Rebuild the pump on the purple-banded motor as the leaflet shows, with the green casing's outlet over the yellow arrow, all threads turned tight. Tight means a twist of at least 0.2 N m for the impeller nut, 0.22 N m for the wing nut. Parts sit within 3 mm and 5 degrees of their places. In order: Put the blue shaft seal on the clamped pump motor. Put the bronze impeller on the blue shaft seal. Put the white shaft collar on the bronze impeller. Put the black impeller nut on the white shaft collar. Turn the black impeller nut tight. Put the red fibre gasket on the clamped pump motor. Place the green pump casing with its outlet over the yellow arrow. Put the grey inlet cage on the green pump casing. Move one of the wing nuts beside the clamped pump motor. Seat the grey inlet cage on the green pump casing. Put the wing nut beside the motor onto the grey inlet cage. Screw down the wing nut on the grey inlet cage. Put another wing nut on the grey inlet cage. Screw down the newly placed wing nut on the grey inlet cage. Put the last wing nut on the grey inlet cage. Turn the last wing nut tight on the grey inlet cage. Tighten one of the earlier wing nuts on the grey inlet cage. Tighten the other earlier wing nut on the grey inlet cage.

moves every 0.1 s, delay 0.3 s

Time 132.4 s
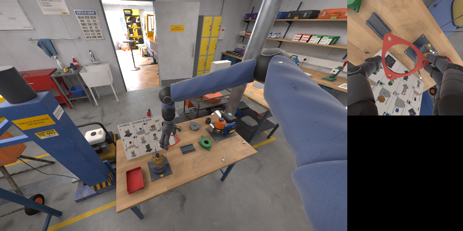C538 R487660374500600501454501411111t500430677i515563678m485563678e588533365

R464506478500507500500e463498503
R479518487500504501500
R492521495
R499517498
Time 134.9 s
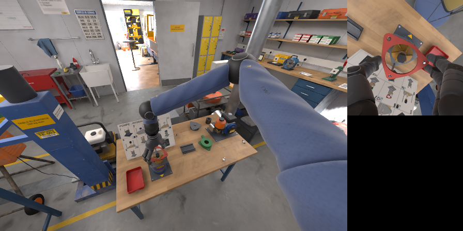C538 R469670356500600500440500420110t500430677i515563678m485563678e565538369

R499505499e501503501
R499512499e498506501
R499515499
R499516499
R499516499
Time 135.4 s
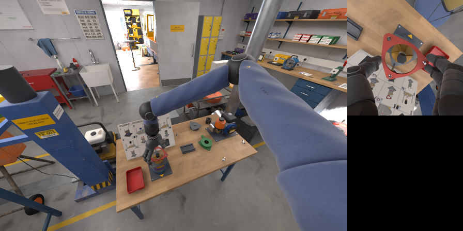C538 R468671356499600500440500420110t500430677i515563678m485563678e564539369

R499517499
R499516499
R499516499
R499514499
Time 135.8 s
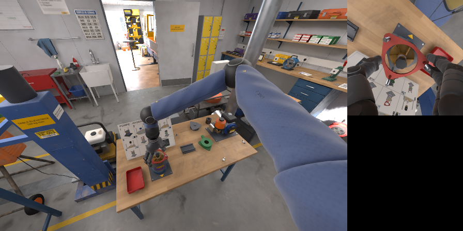C538 R469678356500600500440500420110t500430677i515563678m485563678e563543370

R499511499
R499507499501500501500
R499505499
R499503499
